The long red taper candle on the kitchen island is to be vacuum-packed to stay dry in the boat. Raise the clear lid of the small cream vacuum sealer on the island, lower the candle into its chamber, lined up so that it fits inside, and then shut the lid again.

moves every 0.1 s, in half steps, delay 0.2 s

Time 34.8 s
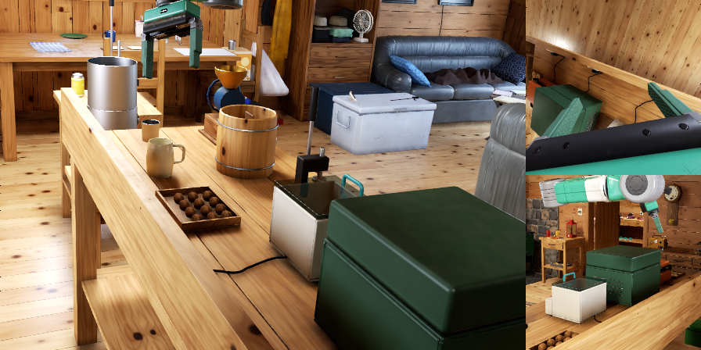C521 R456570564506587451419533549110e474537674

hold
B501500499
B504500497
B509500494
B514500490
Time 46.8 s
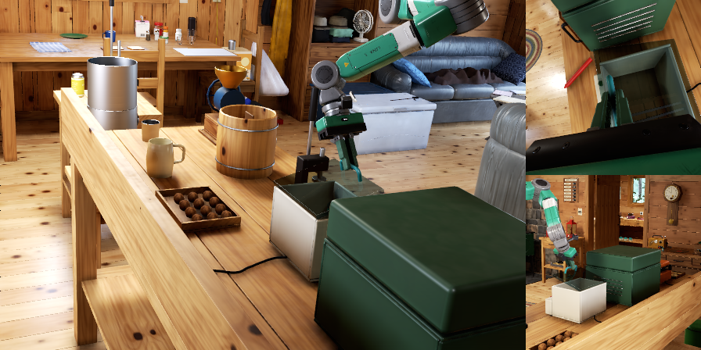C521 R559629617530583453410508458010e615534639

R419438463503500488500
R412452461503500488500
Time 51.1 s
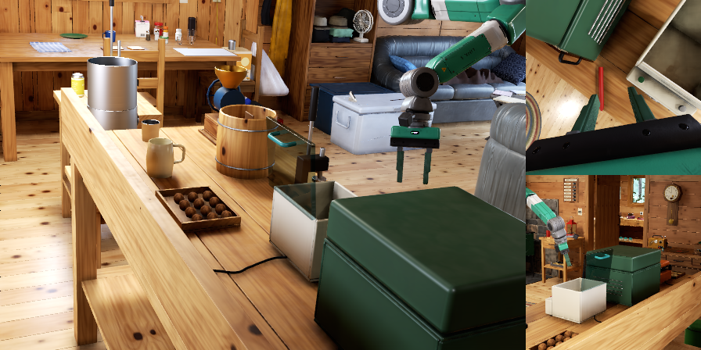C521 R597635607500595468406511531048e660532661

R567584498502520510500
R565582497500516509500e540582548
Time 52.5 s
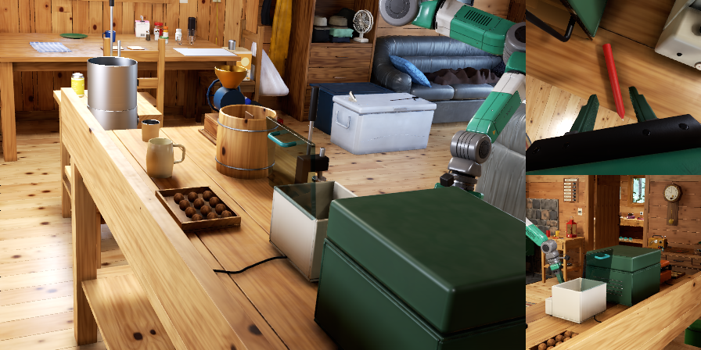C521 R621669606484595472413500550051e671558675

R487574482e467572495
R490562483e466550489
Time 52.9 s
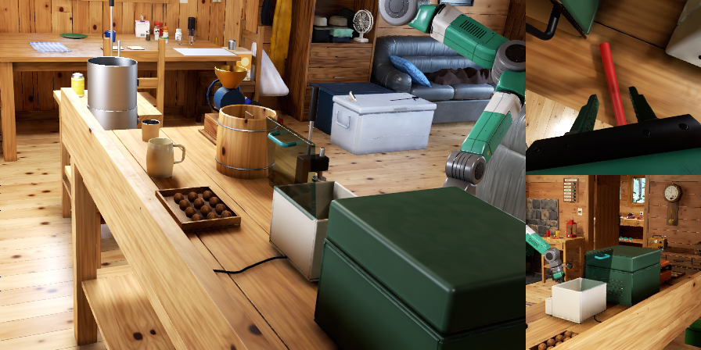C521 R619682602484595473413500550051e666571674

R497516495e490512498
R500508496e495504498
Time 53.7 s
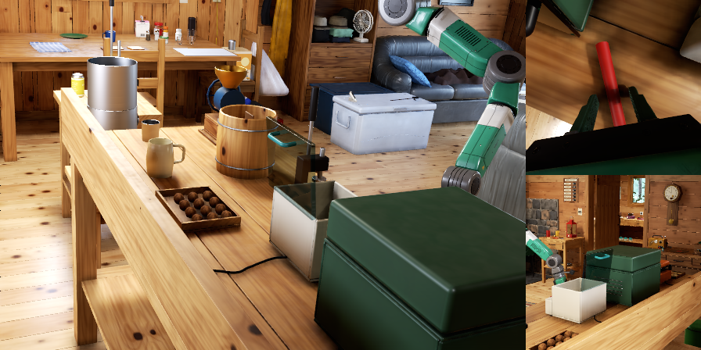C521 R618689600484595472413500550051e661576672

hold
hold
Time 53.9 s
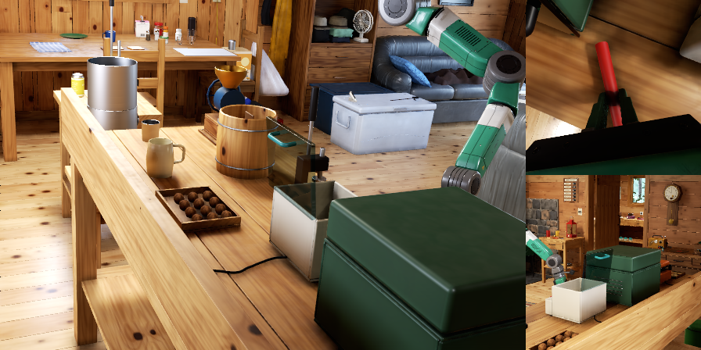C521 R618689600484595472413500550019e661576672

hold
R501484502
R501466502
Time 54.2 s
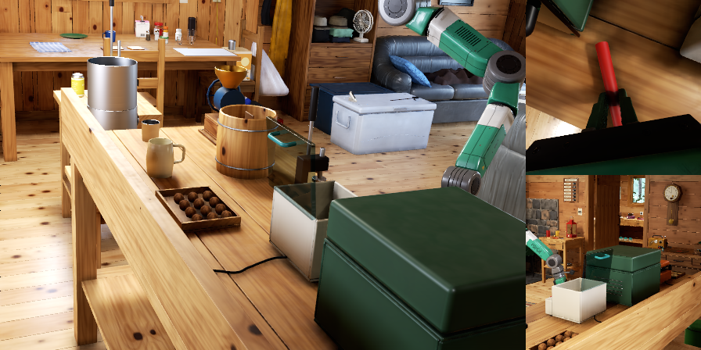C521 R618689600484595472413500550019e661576672

R492438506500496500500
R475418512501490502500
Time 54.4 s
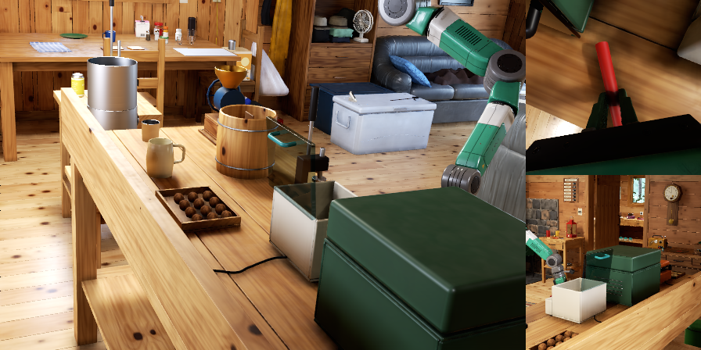C521 R618687600484595472413500550019e662576672

R460410514503480501500
R448412515504472500500
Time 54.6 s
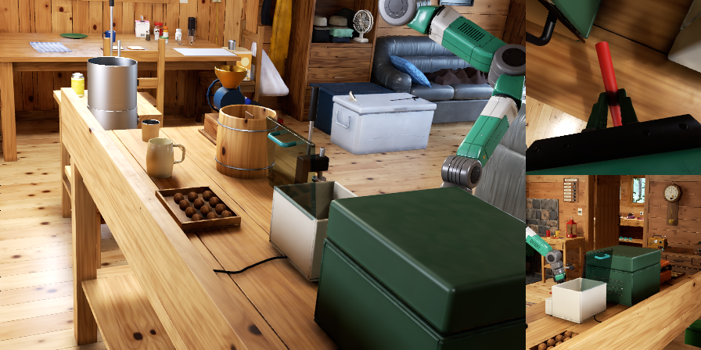C521 R616680601485595472412500548019e664572673

R437416516504466498500
R434422515504464498500
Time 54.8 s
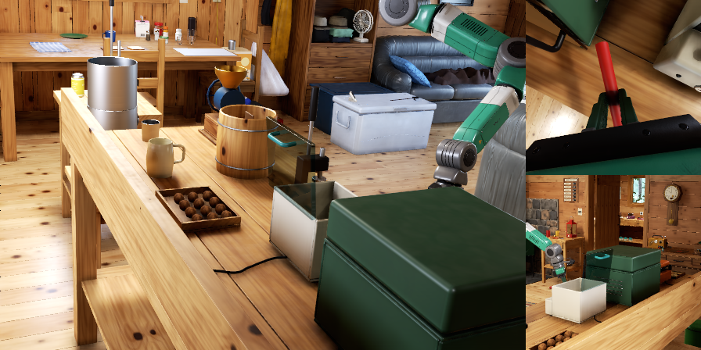C521 R612671602487595471409500541019e667568673

R429426513502464499500e480484472
R427430514502466499500
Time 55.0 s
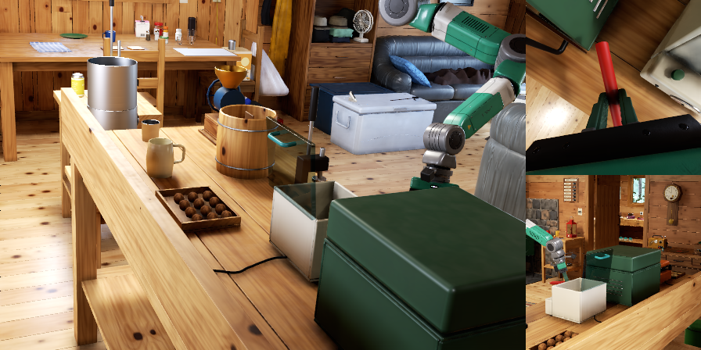C521 R605662604491595471404500529019e667565673

R423434514502466499500
R418440514502464499500
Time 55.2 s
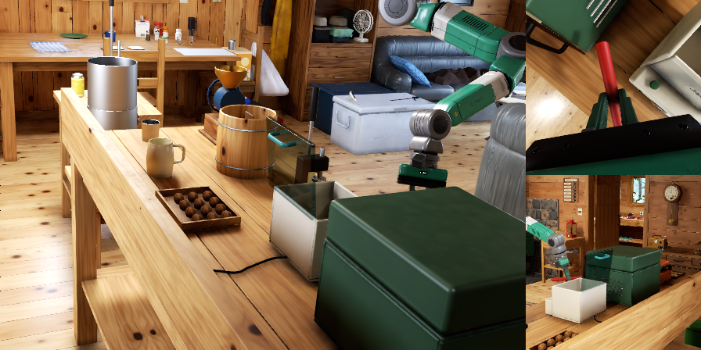C521 R598654605495595471401500517019e666564670

R413444512500464500500
R411452512499466498500
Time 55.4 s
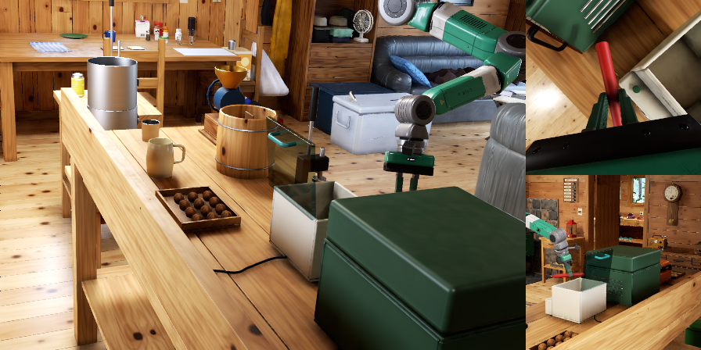C521 R590648607499596471400500504019e663563667

R409460513497466499500
R404468511497466499500
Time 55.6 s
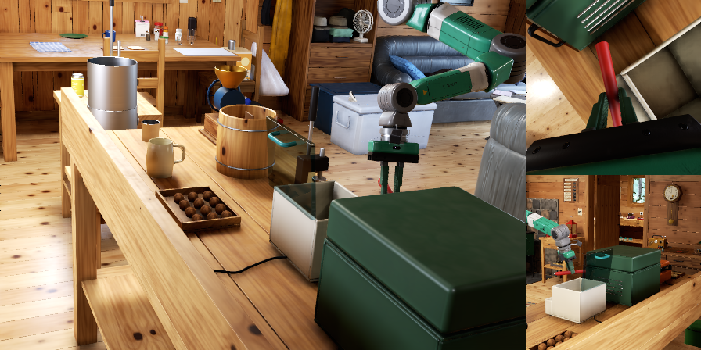C521 R581642608503596471400500491019e657564662

R401480510497466499500
R400494508497468499500
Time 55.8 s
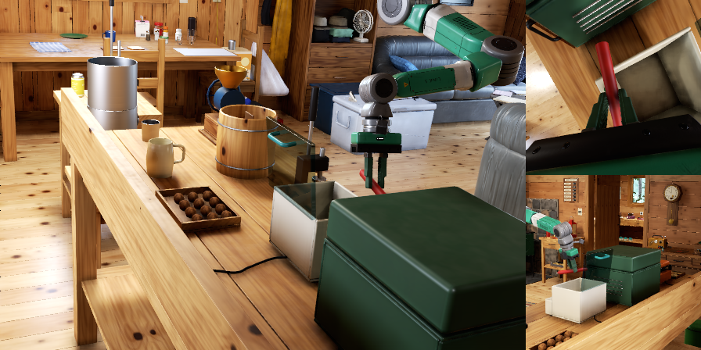C521 R572638609506595470402500479019e650565656

R413512507497476499500
R429522504497484499500
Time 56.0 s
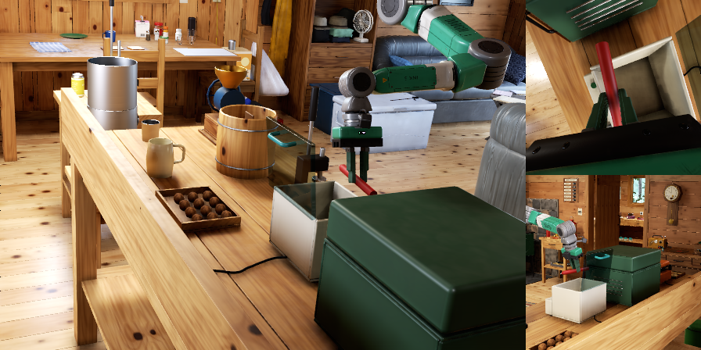C521 R561636610510595471406500467019e640567651

R457526502498492501500
R480522500
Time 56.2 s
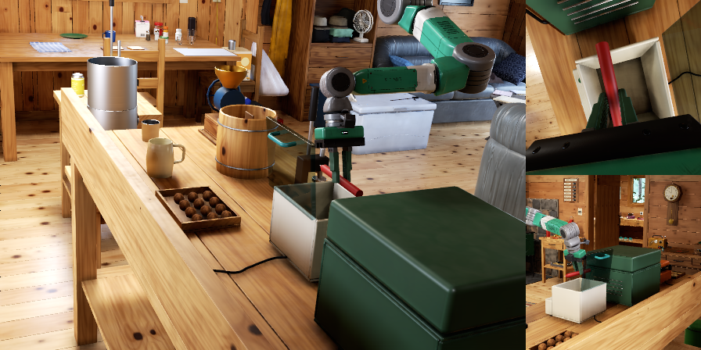C521 R552638611513595471409501459019e630569648

R494514501
hold
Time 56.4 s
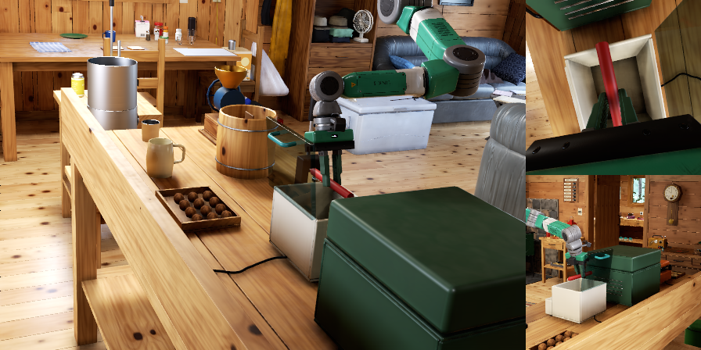C521 R548641611514595471410500457019e624571646

hold
hold
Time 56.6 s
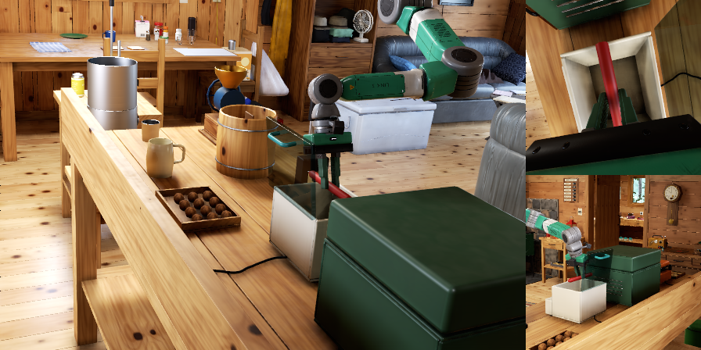C521 R548642611514595471410500457019e623572647

R502508499
R500518500
R500536500
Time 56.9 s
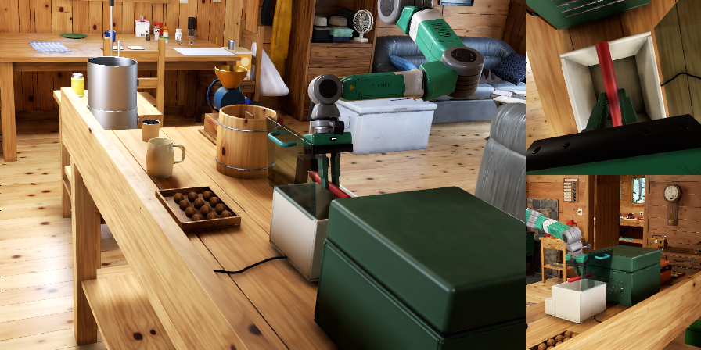C521 R548642611514595471410500457019e623572647

R500554500
R501574502
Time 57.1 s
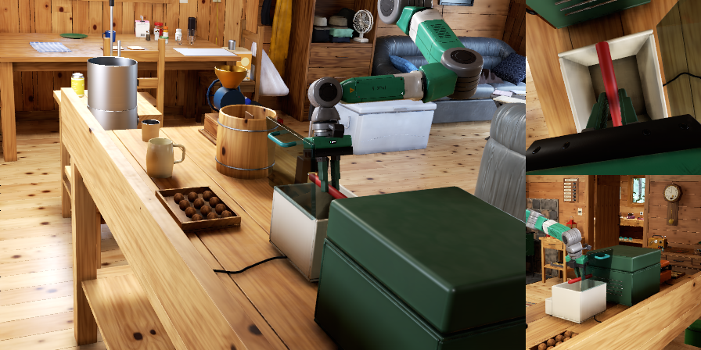C521 R548644611514595471410500457019e623573647

R499586503
R499594503
